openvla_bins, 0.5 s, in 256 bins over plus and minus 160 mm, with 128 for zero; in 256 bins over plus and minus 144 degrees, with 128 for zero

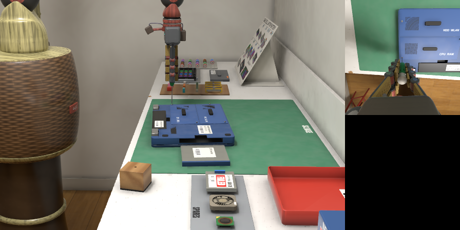R -2 -136 1796, 0 96 29, 6 28 -96, 13. Base. Camera 511, -1 -96 -28

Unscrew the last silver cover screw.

127 127 129 128 183 144 0 128 128 128
